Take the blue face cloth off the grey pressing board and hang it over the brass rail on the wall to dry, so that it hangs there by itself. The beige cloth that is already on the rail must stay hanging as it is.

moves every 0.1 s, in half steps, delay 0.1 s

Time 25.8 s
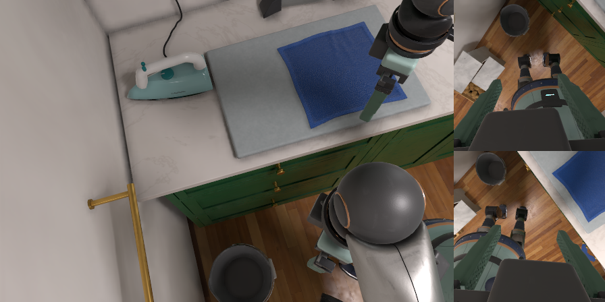C569 R549631325500600500549500587080e614600328 L523631266500600501549499587080e538598202

hold
R502510506500502500500
R506524516501506502500e510512527
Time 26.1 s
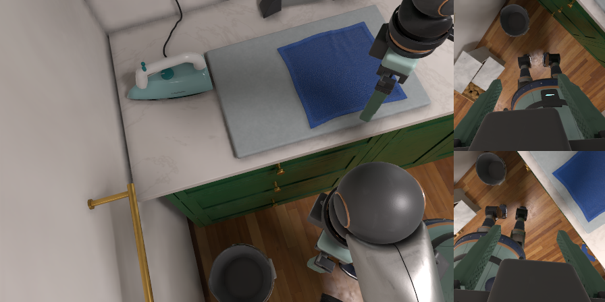C569 R549631325500600500549500587080e614600328 L523631266500600501549499587080e538598202

R512542528501512502500e520526552
R518562541503516501500e525540570
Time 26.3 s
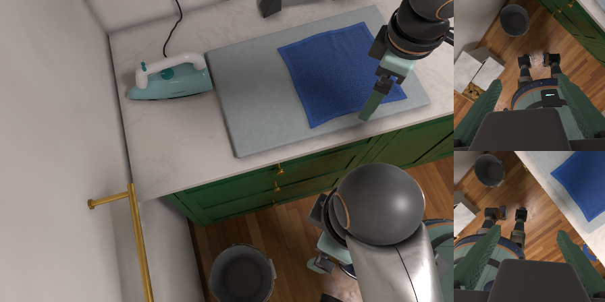C569 R550634326500600501550499586080e615601330 L522631266500600501549499587080e538598202

R522578551504520502500e529554579
R522584555505522504500e531564580
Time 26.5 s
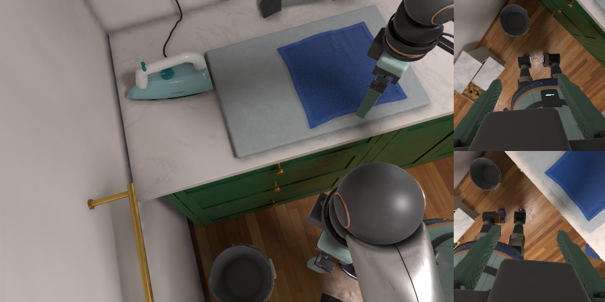C569 R552643332499600502557498582080e618605338 L523631266500600501549499587080e538598202

R523588557503524505500e532566570
R524588558502524503500e534568562
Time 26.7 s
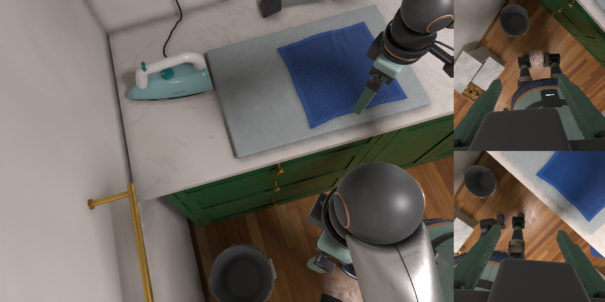C569 R554652338498600504564498577080e622612347 L523631266500600501549499587080e538598202

R524588558504524502500e533566553
R523588557504524502500e531566544
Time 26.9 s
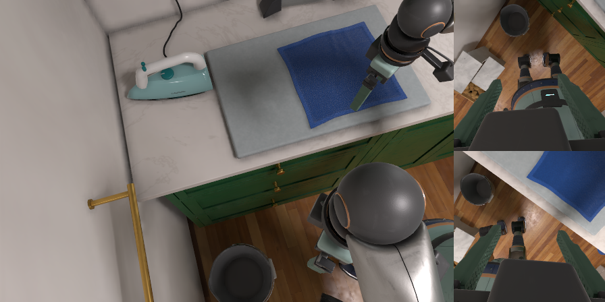C569 R557662345497600505571499570080e625620354 L523631266500600501549499587080e538598202

R524590558505524504500e534566537
R524588558505522504500e535560527
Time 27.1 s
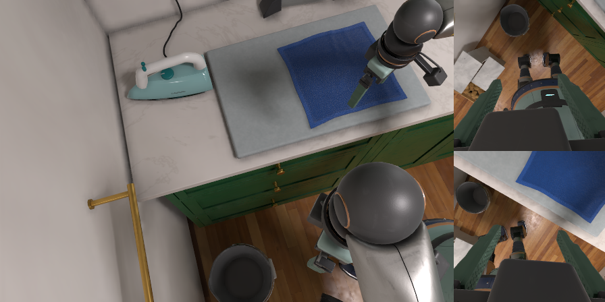C569 R559669350496600507576498565080e629627359 L523631266500600501549499587080e538598202

R524588558504522502500e533564524
R524588558504524502500e532568522
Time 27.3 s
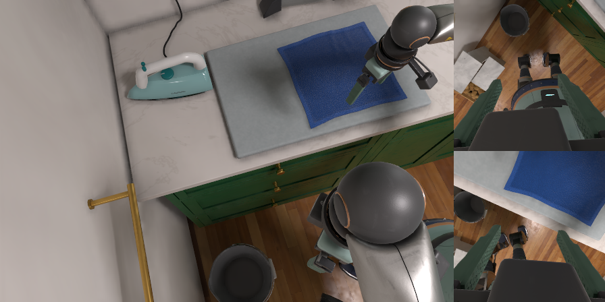C569 R562681358495599509582499557080e633634362 L523631266500600501549499587080e538598202

R524588558505524504500e533564517
R524588558505524504500e532564512
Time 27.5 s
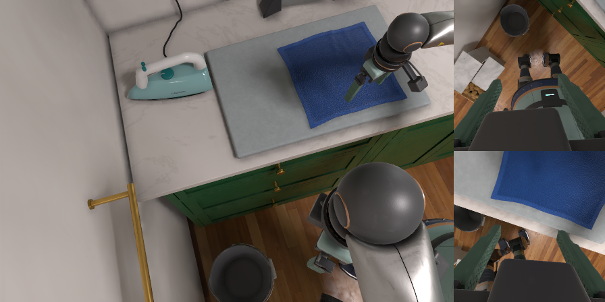C569 R565691364495599511587499548080e637641365 L523631266500600501549499587080e538598202

R525586556506522501500e532560508
R523578552506520501500e524550503
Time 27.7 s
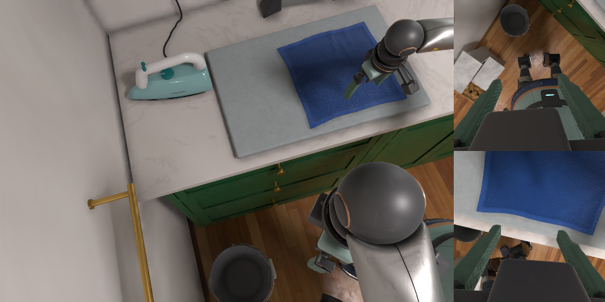C569 R567701371495599513592499540080e640648366 L523631266500600501549499587080e538598202

R519562543504518502500
R513544530502512503500
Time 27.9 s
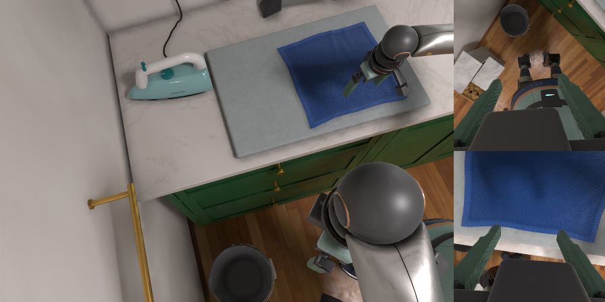C569 R569707375495599515594499535080e643654366 L523631266500600501549499587080e538598202

R507526517502506503500
R503510508
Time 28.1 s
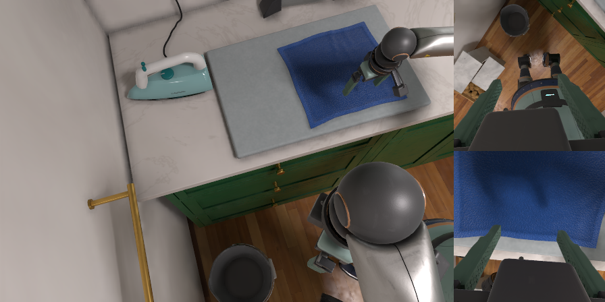C569 R571713379495599516596500530080e645657366 L523631266500600501549499587080e538598202

hold
hold
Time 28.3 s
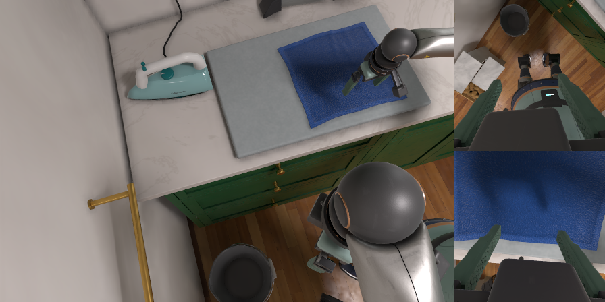C569 R571714380494598517596501529080e646658366 L523631266500600501549499587080e538598202

R496510505
R493522512
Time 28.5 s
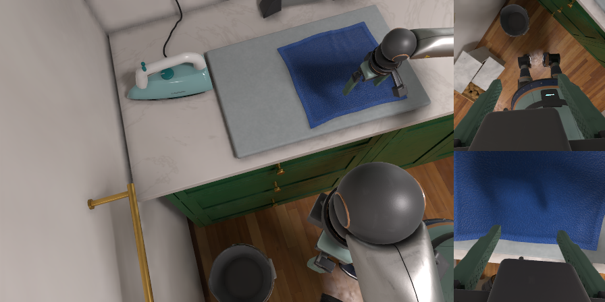C569 R571714380494598517596501529080e646658366 L523631266500600501549499587080e538598202

R491536518
R490542521
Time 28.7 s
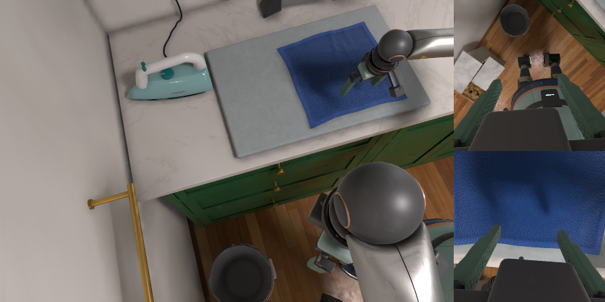C569 R570716381494598516596501529080e645658366 L523631266500600501549499587080e538598202

R492542517
R495536511
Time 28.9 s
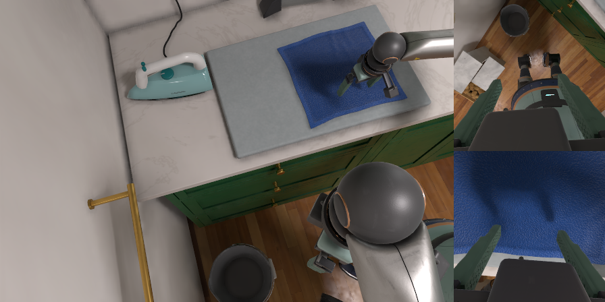C569 R569721383495598516596500529080e643658367 L523631266500600501549499587080e538598202

R498532504502500499500
R500528500
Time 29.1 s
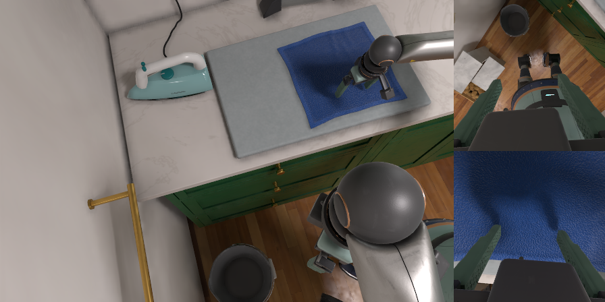C569 R568726384495598516596500529080e642658367 L523631266500600501549499587080e538598202

R500524500e497512502
R500520500e501516502
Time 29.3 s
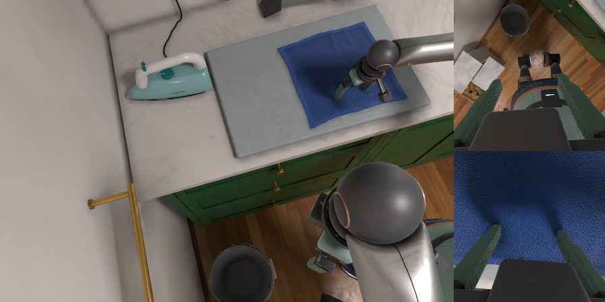C569 R568729384495598517596500529080e641658367 L523631266500600501549499587080e538598202

Re500506500
R500510500
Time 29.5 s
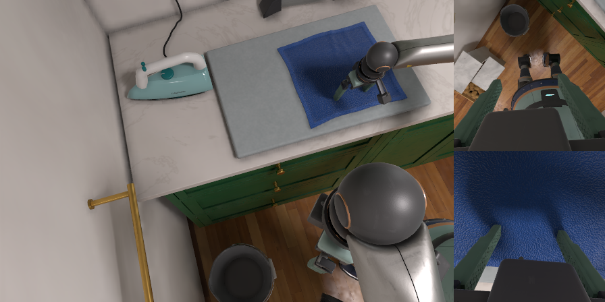C569 R568730384495598517596500529080e641660368 L523631266500600501549499587080e538598202

hold
hold
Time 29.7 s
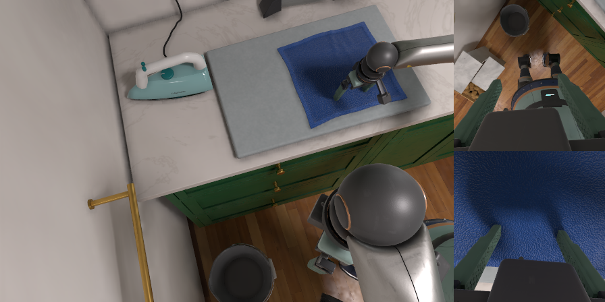C569 R568730384495598517596500529080e641660368 L523631266500600501549499587080e538598202

R502508499499500498490
R502508499499502498490
R503506498499502498490
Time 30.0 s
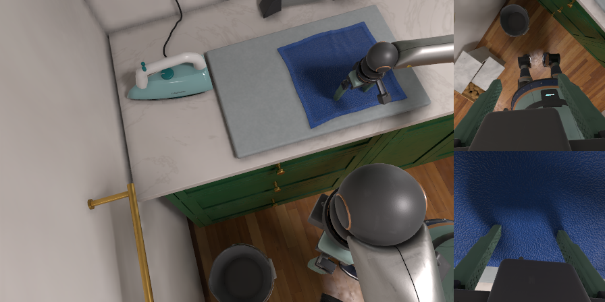C569 R568730384495598517596500529076e641660368 L523631266500600501549499587080e538598202

R505506497500500500490
R505506497500500500490
